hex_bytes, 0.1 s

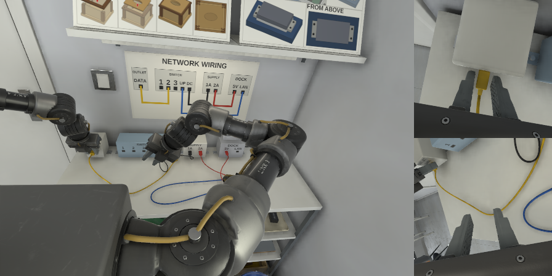R -156 496 539, -58 79 21, 82 57 9, 31. L -452 601 676, -6 92 39, 99 1 11, 25. Base. Camera 654, 6 57 82, 99 -11 0

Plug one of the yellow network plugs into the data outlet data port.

800800800800800800B6E800800800800800800B7D800800800
